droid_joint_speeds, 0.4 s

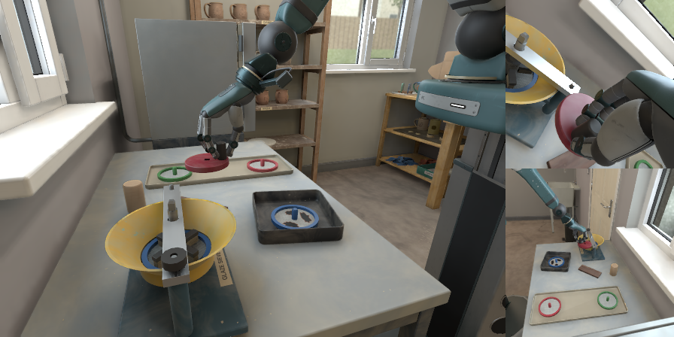R joints -13 39 105 -2 1, 639 146 1026, 1 2 -100, 98 20 2, 12, tips 15 34 124, 23 61 126, 6 61 125. Torso joints 774. Camera 564 688 1198, 2 -93 -36, -100 -2 -1

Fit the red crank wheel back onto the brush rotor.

[-0.31, 0.07, -0.39, 0.30, 0.01, 1.00, 0.000, 0.000, 0.000, 0.000, 0.000, 0.000, 0.000, 0.000, 0.000, 0.000]
